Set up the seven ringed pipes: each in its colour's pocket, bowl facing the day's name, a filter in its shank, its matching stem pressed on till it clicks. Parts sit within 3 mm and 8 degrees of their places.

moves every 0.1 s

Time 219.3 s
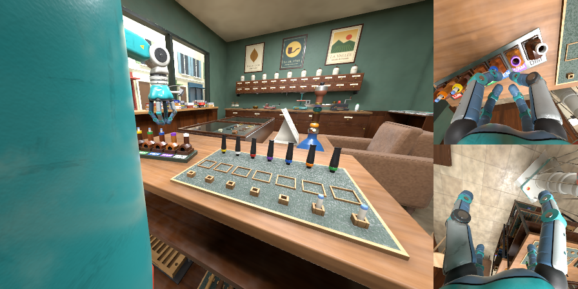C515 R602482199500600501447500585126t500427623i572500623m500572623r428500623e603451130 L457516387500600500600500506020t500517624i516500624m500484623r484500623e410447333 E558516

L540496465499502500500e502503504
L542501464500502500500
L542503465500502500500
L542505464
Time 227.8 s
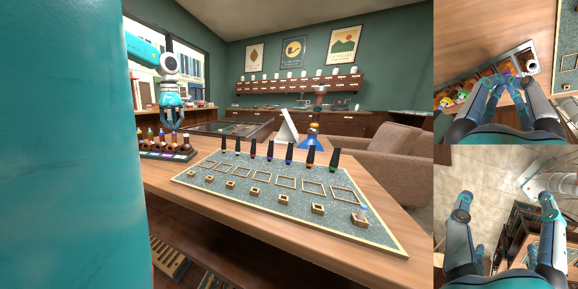C515 R602482199500600501447500585126t500427623i572500623m500572623r428500623e602450130 L463522389500600501600500507004t500508623i508500623m500490623r490500623e415448339 E558516

Lt500495498m499509495
L499500500m499509495
L499495500m499509495
L499490500m499509495
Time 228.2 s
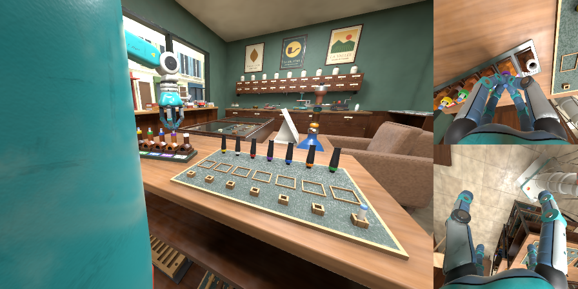C515 R602482199500600501447500585126t500427623i572500623m500572623r428500623e602450130 L463521389500600501600500507004t500508623i508500623m500490623r490500623e415448338 E558516

L500487500i492499496m499509495
L500487499m499509496
L499492499t500494497m499509496
Lm499509496r509499496
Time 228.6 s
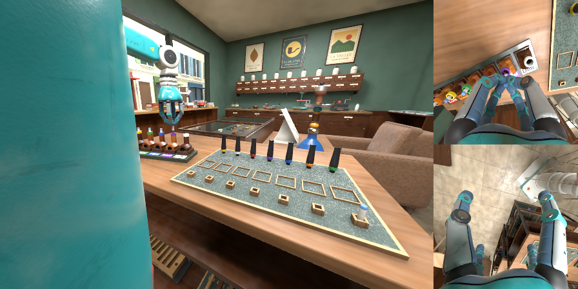C515 R602482199500600501447500585126t500427623i572500623m500572623r428500623e602450130 L463517389500600501600500507004t500508623i508500624m500490623r490500623e414448337 E558516

Lm499510495
Lm499510495
L500499500500501500500m499509495
L500500500500501501500m499509495r509499495
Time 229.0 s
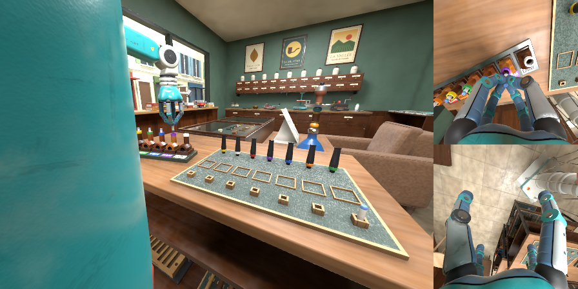C515 R602482199500600501447500585126t500427623i572500623m500572623r428500623e602450130 L463517389500600501600500506004t500508623i508500624m500490623r490500623e414448337 E558516

L500503501501501501500m499509495r509499495
L500505500m499509495r509499495
L499506500m499509495r508499496
L499506500m499509495r508499496
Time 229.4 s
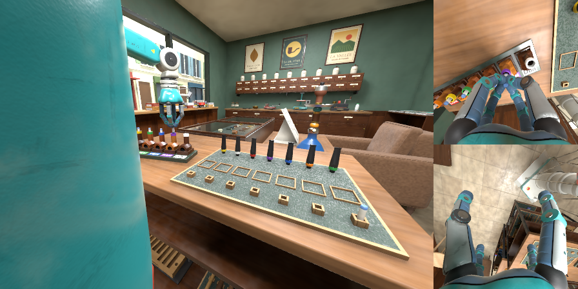C515 R602482199500600501447500585126t500427623i572500623m500572623r428500623e602450130 L463519389499600502600501505004t500508623i508500624m500490623r490500623e414448338 E558516

L500505500m499509495r508499496
L500505499m499509495
L500504499m499509495
L499502500m499509495
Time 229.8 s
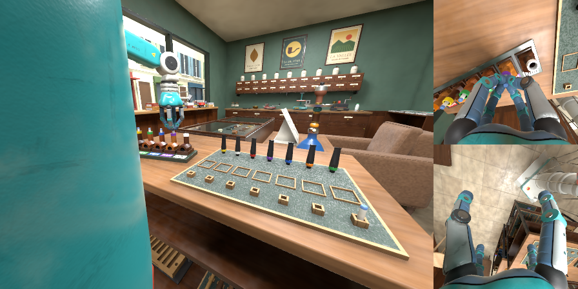C515 R602482199500600501447500585126t500427623i572500623m500572623r428500623e602450130 L463522389499600502600501505004t500508623i508500624m500490623r490500623e415448338 E558516

Lm499509495
Lm499509495
Lm499509495
L500499500m499509495
L500502500m499509495
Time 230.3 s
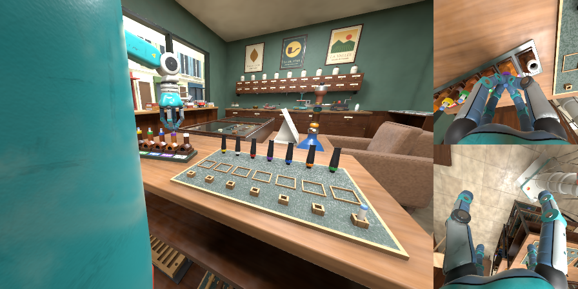C515 R602482199500600501447500585126t500427623i572500623m500572623r428500623e602450130 L463522390499600502600501505004t500508623i508500624m500490623r490500623e415448339 E558516

L500505499t500496498i493500497m499507497r506500497
Lt500498499i498500499m500502499r502500499
L499500500t500501500i501500500m500499500r499500500
L499499500t500502500i502500500m500498500r498500500
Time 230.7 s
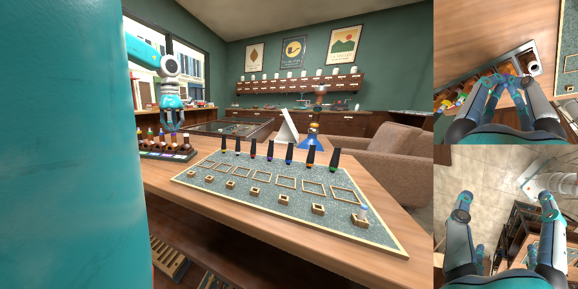C515 R602482199500600501447500585126t500427623i572500623m500572623r428500623e602450130 L463524389499600502600501505007t500509624i509500624m500489624r489500623e415448339 E558516

Lt500503500i503500500m500497500r497500500
Lt500504500i504500500m500496500r496500500
Lt500505500i506500500m500496500r496500500
Li504500499m500498500r498500500
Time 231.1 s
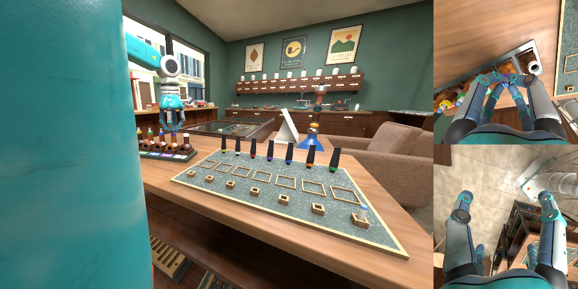C515 R602482199500600501447500585126t500427623i572500623m500572623r428500623e602450130 L463524389499600502600501505015t500514623i514500624m500485623r485500623e415448339 E558516

hold
hold
L500497500
L500489500
L501481498t500502500i502500500m500498500r498500500
